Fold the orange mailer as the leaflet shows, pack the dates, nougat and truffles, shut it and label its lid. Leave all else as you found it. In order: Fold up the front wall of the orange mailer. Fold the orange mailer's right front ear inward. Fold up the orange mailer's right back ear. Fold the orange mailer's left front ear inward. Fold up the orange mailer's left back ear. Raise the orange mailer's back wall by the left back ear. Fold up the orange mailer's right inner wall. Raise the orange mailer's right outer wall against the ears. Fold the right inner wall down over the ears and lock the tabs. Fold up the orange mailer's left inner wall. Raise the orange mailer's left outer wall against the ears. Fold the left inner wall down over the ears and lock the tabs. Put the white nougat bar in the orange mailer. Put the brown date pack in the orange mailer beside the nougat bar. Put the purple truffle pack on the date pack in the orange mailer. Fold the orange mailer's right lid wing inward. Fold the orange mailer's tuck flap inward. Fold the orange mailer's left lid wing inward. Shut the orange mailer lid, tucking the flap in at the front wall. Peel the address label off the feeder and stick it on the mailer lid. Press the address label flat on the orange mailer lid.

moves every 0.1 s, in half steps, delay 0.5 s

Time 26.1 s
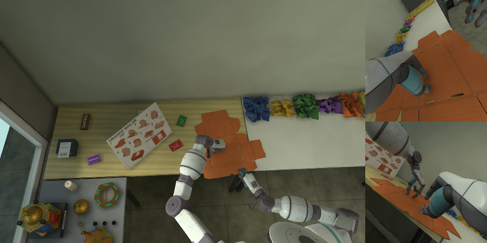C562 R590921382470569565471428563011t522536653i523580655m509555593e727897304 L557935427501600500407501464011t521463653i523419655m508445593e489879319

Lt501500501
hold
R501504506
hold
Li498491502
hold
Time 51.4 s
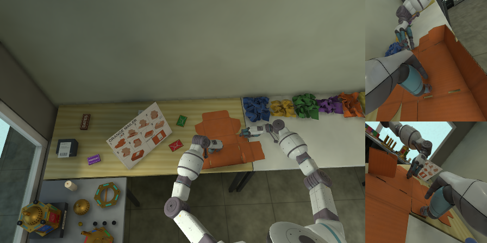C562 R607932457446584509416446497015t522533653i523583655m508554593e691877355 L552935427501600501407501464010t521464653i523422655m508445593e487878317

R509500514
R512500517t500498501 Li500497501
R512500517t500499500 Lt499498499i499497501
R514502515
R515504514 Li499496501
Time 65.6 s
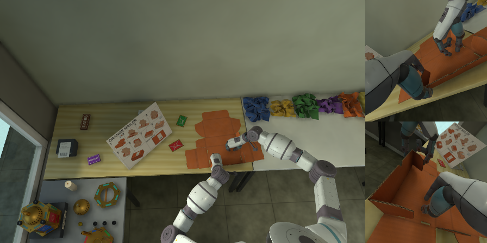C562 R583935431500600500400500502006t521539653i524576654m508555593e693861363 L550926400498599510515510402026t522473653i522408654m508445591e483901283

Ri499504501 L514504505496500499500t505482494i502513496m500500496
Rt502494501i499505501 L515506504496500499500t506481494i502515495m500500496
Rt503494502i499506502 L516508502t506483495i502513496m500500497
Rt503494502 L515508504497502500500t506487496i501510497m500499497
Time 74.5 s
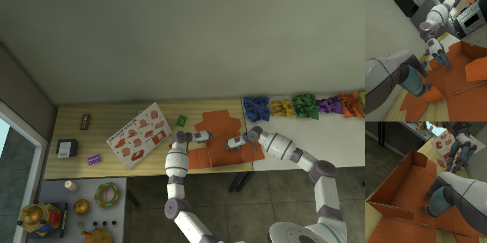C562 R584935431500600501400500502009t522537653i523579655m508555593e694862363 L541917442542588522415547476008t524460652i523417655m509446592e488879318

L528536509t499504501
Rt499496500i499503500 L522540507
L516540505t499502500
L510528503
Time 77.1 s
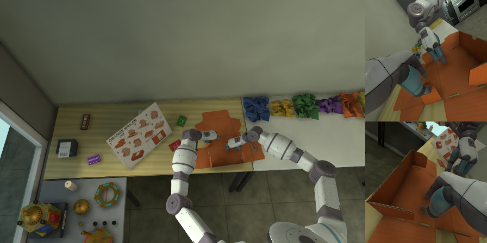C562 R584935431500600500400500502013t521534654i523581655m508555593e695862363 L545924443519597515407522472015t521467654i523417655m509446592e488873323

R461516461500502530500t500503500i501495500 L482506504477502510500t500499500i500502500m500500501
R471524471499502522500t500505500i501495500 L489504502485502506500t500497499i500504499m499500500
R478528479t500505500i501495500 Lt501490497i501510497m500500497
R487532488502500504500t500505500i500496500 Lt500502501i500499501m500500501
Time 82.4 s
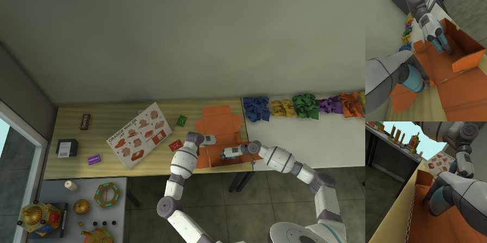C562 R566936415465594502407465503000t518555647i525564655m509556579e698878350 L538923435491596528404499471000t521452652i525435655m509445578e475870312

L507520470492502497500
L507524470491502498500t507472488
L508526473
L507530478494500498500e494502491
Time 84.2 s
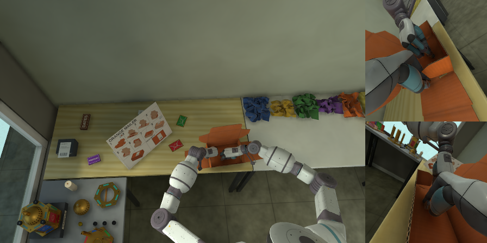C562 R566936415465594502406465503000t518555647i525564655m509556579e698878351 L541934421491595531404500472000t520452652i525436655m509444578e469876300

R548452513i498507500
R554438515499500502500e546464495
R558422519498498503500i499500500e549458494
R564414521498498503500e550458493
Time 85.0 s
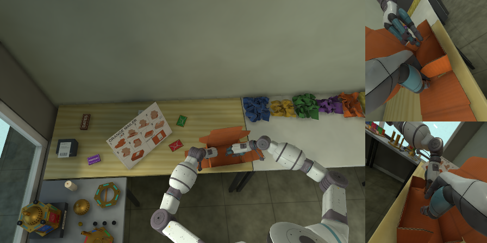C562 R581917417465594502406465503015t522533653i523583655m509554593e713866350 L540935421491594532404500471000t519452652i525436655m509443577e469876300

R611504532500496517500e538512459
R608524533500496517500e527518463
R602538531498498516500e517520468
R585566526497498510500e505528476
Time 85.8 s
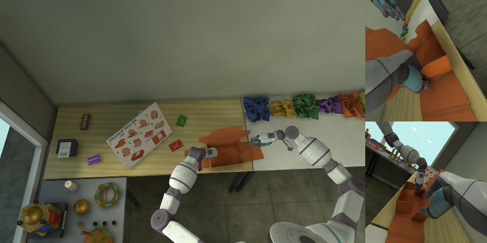C562 R620902426450586501414450499015t522533653i523583655m509554593e731864337 L540935421491594532404500471000t519452652i525436655m509443577e469876300

R511530506
hold
hold
hold
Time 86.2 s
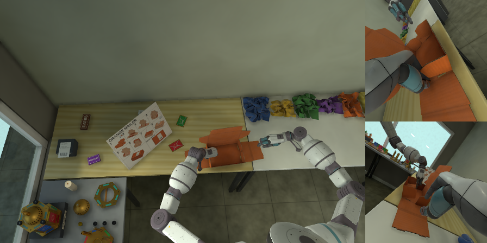C562 R635918430446584500416446499015t522533653i523583655m509554593e728870335 L540935421491594532404500471000t519452652i525436655m509443577e469876300

hold
R496504505
hold
hold
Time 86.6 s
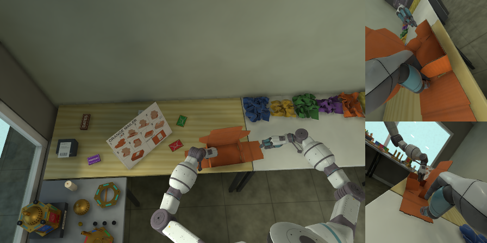C562 R638923431445584500416445499015t522533653i523583655m509554593e728871334 L540935421491594532404500471000t519452652i525436655m509443577e469876300

R496504505
hold
hold
R498528503
R498552503498500499500
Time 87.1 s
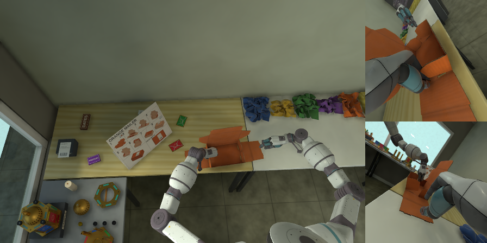C562 R638923431445584500416445499015t522533653i523583655m509554593e728871335 L540935421491594532404500471000t519452652i525436655m509443577e469876300

R496560502
R495544504
R496526502
R498512503
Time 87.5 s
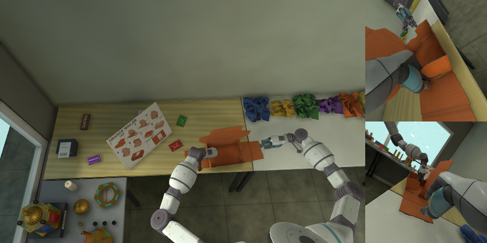C562 R638923431445584500416445499015t522533653i523583655m509554593e727872335 L540935421491594532404500471000t519452652i525436655m509443577e469876300

hold
Rt500496501
hold
R489504502t499495501
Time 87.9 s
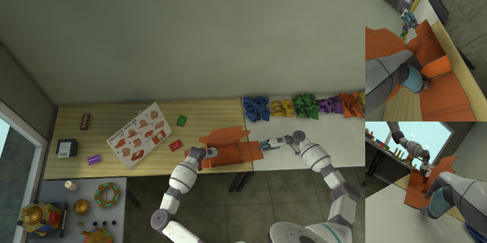C562 R637933431445584499416445499014t522534653i523583655m509554593e723876335 L540935421491594532404500471000t519452652i525436655m509443577e469876300

R480502500
R471502499t499495501e496500505
R471504499t500496500e496500505
R479504502
R487508500499500502500
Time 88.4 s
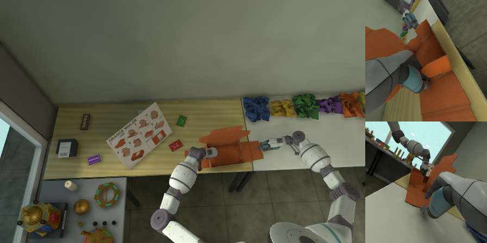C562 R637933431446584500416446499014t522535653i523583655m509554593e723876335 L540935421491594532404500471000t519452652i525436655m509443577e469876300

Rt501502500
Rt501503500
R490508503t501504500
R490500503
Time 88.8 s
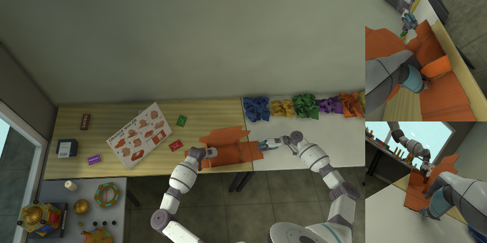C562 R633932430446584500416446499020t521529654i523583655m509554593e723875335 L540935421491594532404500471000t519452652i525436655m509443577e469876300

R489490502t502505500
R488482503t502507499
R488476503t502509499
R486468502499500502500t501511498
R483462502t501512498 L494530501
R479460502t501513498
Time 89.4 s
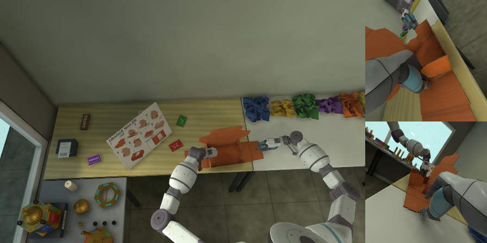C562 R633932430446584499416446499021t520527654i523583655m509554593e724875335 L540935421491594531404500471000t519452652i525436655m509443577e469876300

R476460499t501512498e508484506
R473462500t501511498
R470464500t501509498
R468468499498500499500t500501500
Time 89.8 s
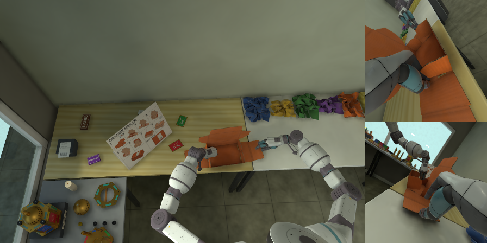C562 R632926430446584499416446499021t521527654i523583655m509554593e725873335 L540935421491594531404500471000t519452652i525436655m509444577e469876300

R470466500t499494501
R468468499500500497500
R466474499499500494500t499495501
R461478499500500493500
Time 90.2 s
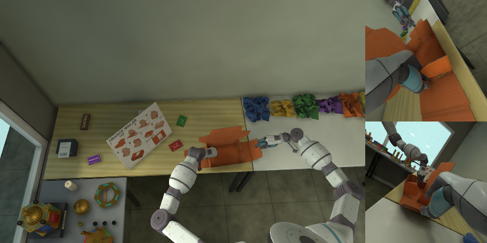C562 R627917429446584499416446499010t523539652i523583655m509554593e727870336 L539935421491594531404500471000t519452652i525436655m509444577e469876300

R457482498499500492500e496480519
R455488497499500492500t500499500
R457490498500500493500
R455500497499500492500
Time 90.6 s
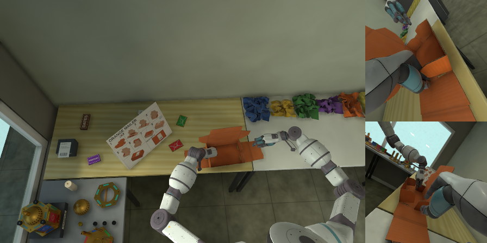C562 R621910428448585499415448499013t522535653i523583655m509554593e727867338 L539935421491594532404500471000t519452652i525436655m509444577e469876300

R455508497500500490500
R460520497500500493500
R467530501499500494500
R477542500
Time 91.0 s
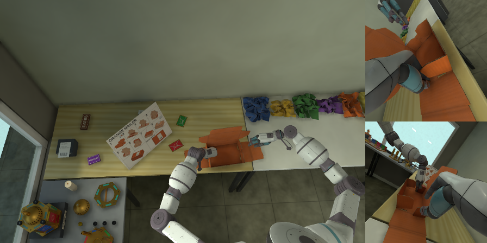C562 R613906427453588499412453499015t522533653i523583655m509554593e725864342 L539935421491594531404500471000t519452652i525436655m509444577e469876300

R483544502501500498500e485512504
R487548500e487514500
R489546502e487516500
R492548501
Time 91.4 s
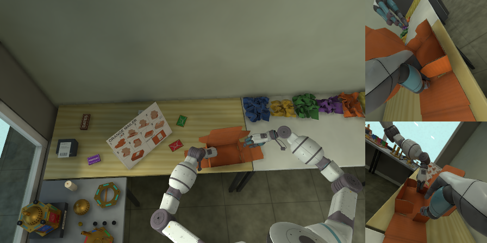C562 R604908426458591499409458500015t522533653i523583655m509554593e721865345 L539935421491594532404500471000t519452652i525436655m509444577e469876300

R492544504
R495530504
hold
hold
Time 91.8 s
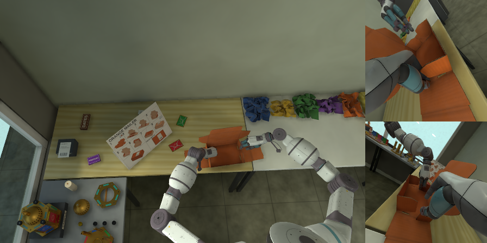C562 R601916425459591499409459499015t522533653i523583655m509554593e718868345 L539935421491594532404500471000t519452652i525436655m509444577e469876300

hold
hold
R536504509499500504500
R574504515498500509500
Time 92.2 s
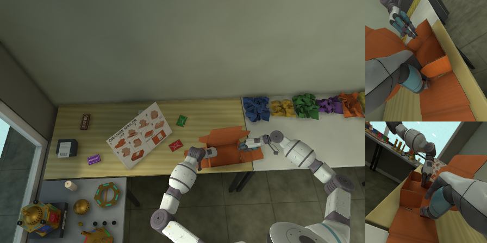C562 R600923425459591500409459499015t522533653i523583655m509554593e716871345 L539935421491594531404500471000t519452652i525436655m509444577e469876300

R597504517499500512500e538498469
R592504516499500512500
R591504518500502510500
R588508516499500512500
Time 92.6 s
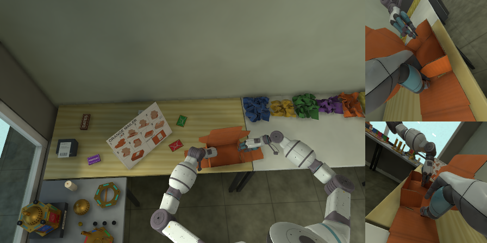C562 R600923425459591500409459499015t522533653i523583655m509554593e717871344 L539935421491594532404500471000t519452652i525436655m509444577e469876300

R585510516499500512500e522500481
R576518515498500509500
R547536510
R515548506
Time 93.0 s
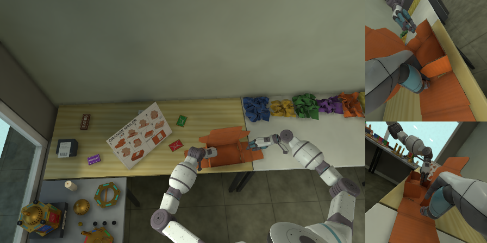C562 R619923428452588500412452499015t522533653i523583655m509554593e724871338 L540935421491594532404500471000t519452652i525436655m509444577e469876300

R496550505
R495540504
R498526503
hold
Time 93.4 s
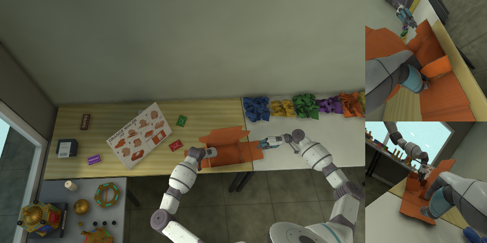C562 R636925430446584500416446500016t522533653i523583655m509554593e727872334 L540935421491594532404500471000t519452652i525436655m509444577e469876300

R499510502500500500500
Rt499496501
hold
R496508502t499495501
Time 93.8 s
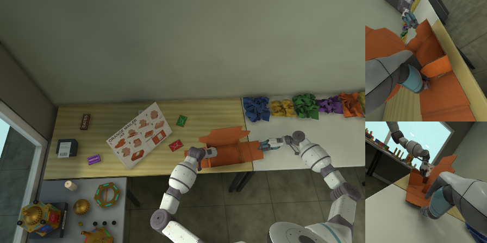C562 R637933431446584499416446500014t522534653i523583655m509554593e724876335 L539935421491594532404500471000t519452652i525436655m509444577e469876300

R486506502t499494501
R476506499
R467506498t499494501
R468508499e495502504
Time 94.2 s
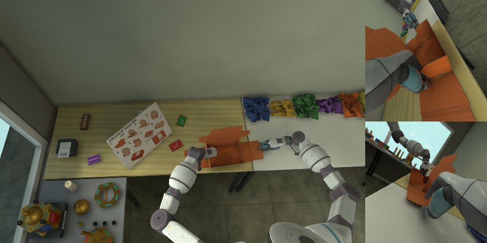C562 R637933430446584500416446500012t522536653i523583655m509554593e724876334 L539935421491594532404500471000t519452652i525436655m509444577e469876300

R474510498t500497501e495502504
R480514500t501501501
hold
Rt502505500
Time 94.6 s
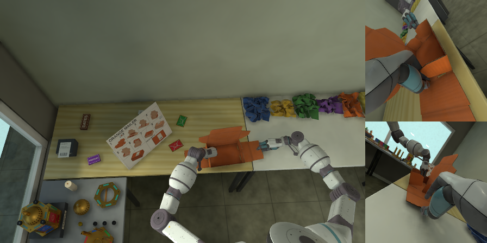C562 R634933430446584500416446500017t521532653i523583655m509554593e724876335 L539935421491594532404500471000t519452652i525436655m509444577e469876300

R484516501t502506500
R486506502t502507500
R486492502t502508500
R483480502t503510499
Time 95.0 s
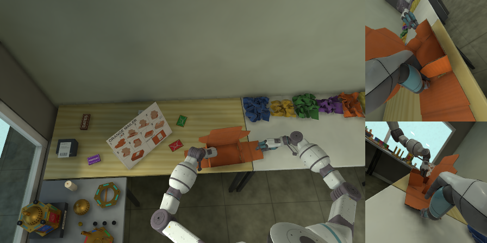C562 R633932430447585500415447500022t520526654i523583655m509554593e724875335 L539935421491594532404500471000t519452652i525436655m509444577e469876300

R480472500t503513498
R476472499t503515498
R468476499t503515497
R462482497t503515497
R458488496t503515497
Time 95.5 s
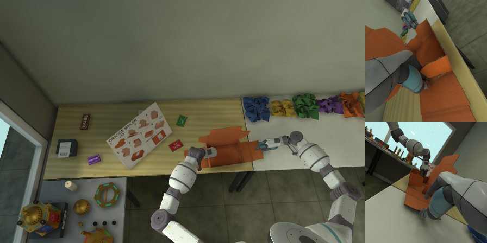C562 R632930430447585500415447500024t520524655i523583655m509554593e725874335 L539935421491594531404500471000t519452652i525436655m509444577e469876300

R451496496498500499500e490498510
R451506496498500496500e490496513
R470500500
Rt500501500
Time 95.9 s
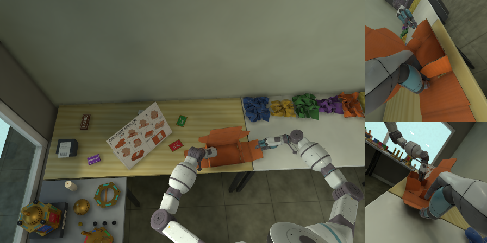C562 R630923430447585500415447500019t521529654i523583655m509554593e726872335 L539935421491594532404500471000t519452652i525436655m509444577e469876300

Rt499499501
Rt499497501
Rt499497501
Rt499497500
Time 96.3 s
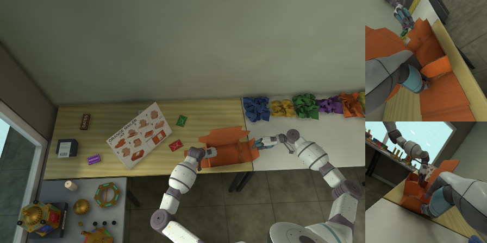C562 R622921429449586500414449500008t524541652i523583655m509554593e725871337 L539935421491594532404500471000t519452652i525437655m509444577e469876300

Rt499497500
R498504503t499497500
hold
hold
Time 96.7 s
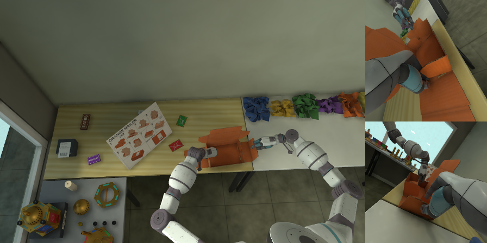C562 R622921428448586500414448500010t523538653i523583655m509554593e725871337 L539935421491594532404500471000t519452652i525436655m509444577e469876300

hold
R479498502499500494500
R460492500498498489500
R448490499500498487500
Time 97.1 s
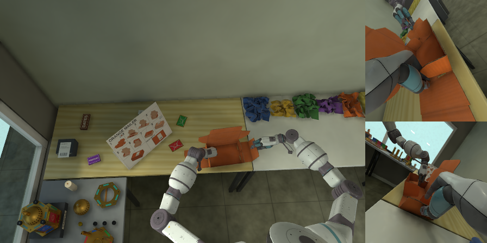C562 R622921428448586500414448500015t521533653i523583655m509554593e725871337 L539935421491594532404500471000t519452652i525437655m509444577e469876300

R450494497500500487500
R451502496500500490500
R452508497499500492500
R455520497499500494500t500503500e481500516
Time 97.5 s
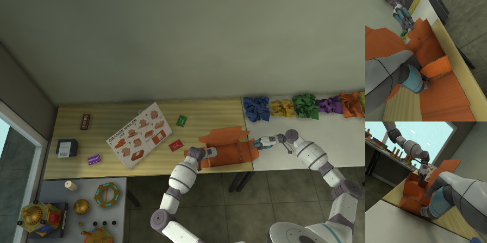C562 R619920428450587500413450500017t521532653i523583655m509554593e724870339 L539935421491594532404500471000t519452652i525436655m509444577e469876300

R458526499
R466534499t501504500
R468536499
R480526500t501503499
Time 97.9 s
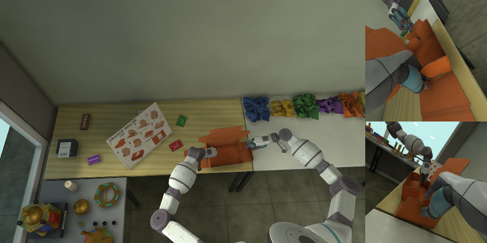C562 R610919427458591499409458499017t521531653i523583655m509554593e720869343 L539935421491594532404500471000t519452652i525437655m509444577e469876300

hold
hold
R496508502
hold
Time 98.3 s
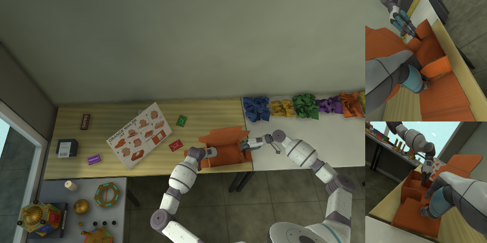C562 R602924426460592499408460500015t521533654i523583655m509554593e716871345 L539935421491594532404500471000t519452652i525436655m509444577e469876300

hold
R502498504498500499500t501500500i499503500
R506488505500500497500t501501500i499502500
R512482507t501496500i499505500
R517484508t501492500i499507500
R518490509500500503500t501489500i499508500
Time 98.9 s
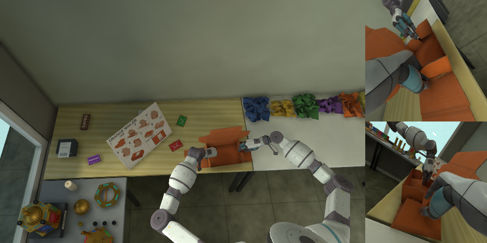C562 R601926426460592499408460500016t521532653i523583655m509554593e715871345 L539935421491594532404500471000t519452652i525436655m509444577e469876300

R518492509500500507500t501497500i500499500
R520496507498500509500t500497500i500500499
R521496508498500509500t500495500i500502500e512500491
R520498507498500509500t500490500i500508500
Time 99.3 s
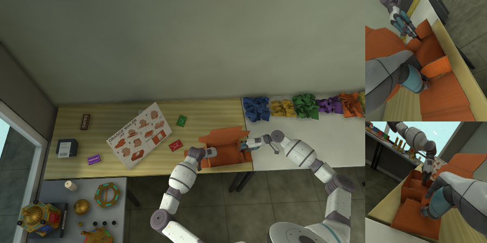C562 R603922426461592500408461500021t522530653i522588655m509554593e717869345 L539935421491594532404500471000t519452652i525436655m509444577e469876300

R520502507500500510500t500488500i500508500
R521506506500500510500
R520504507500500510500t500497500i500501500
R517506508498500509500t499501500i499503500
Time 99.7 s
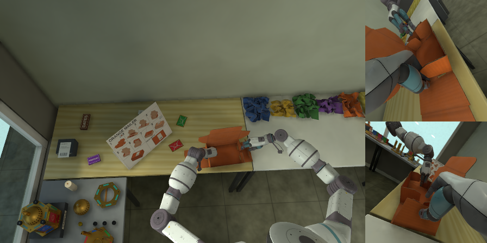C562 R607920427456590499410456499029t522523653i522591655m509554593e719870343 L539935421491594532404500471000t519452652i525436655m509444577e469876300

R515508506498500509500t499499500i499506500
R514510505498500509500t500497500i500508500
R512512507500500510500t500497500
R511514506498500509500
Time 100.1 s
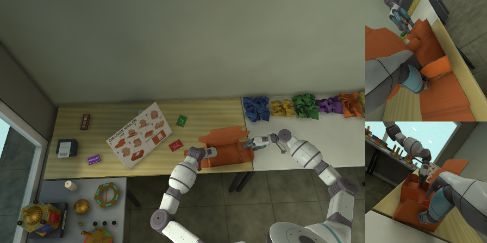C562 R611920428450587500413450499044t522512653i522598655m509554593e721872340 L539935421491594532404500471000t519452652i525436655m509444577e469876300

R508514506498500509500
R502522504498500509500t500496500i500504500
R496530502500500510500t500495500i500505500
R490534503500502510500
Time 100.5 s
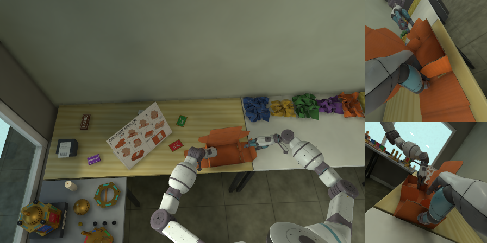C562 R614921428444583499417444499049t521510653i521606655m509554593e721875338 L539935421491594532404500471000t519452652i525436655m509444577e469876300

R489534502500500507500e482520497
R483524502499500504500e486510502
R476508502
R474506498
